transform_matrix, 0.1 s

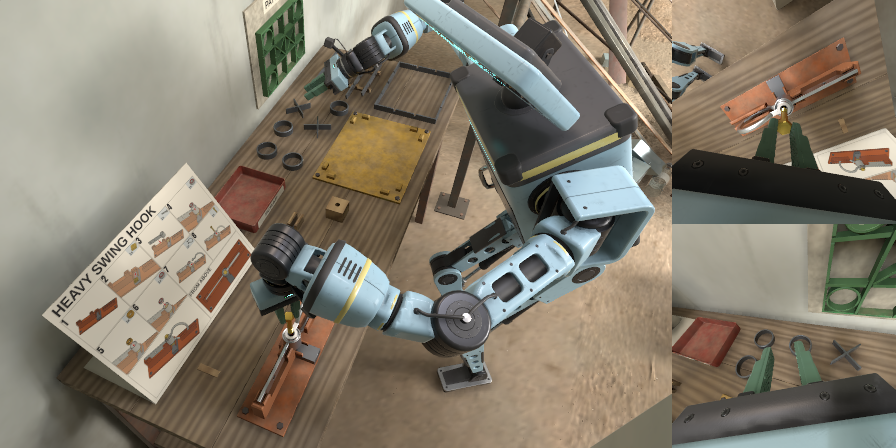R 514 -440 168, 81 -7 -58, -8 -100 0, 30. L 628 285 165, -1 0 -100, 94 33 -1, 18. Base. Camera 604 755 1001, -9 -63 -77, -99 14 1
right matrix: 0.577 -0.082 0.813 0.514 -0.048 -0.997 -0.067 -0.440 0.815 0.000 -0.579 0.168; gripper: 0.030
left matrix: -0.331 0.944 -0.008 0.628 0.944 0.331 0.000 0.285 0.003 -0.008 -1.000 0.165; gripper: 0.018
base: 0.000 0.000 0.000

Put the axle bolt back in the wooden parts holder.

left matrix: -0.330 0.944 -0.007 0.628 0.944 0.330 0.000 0.286 0.002 -0.007 -1.000 0.167; gripper: 0.000
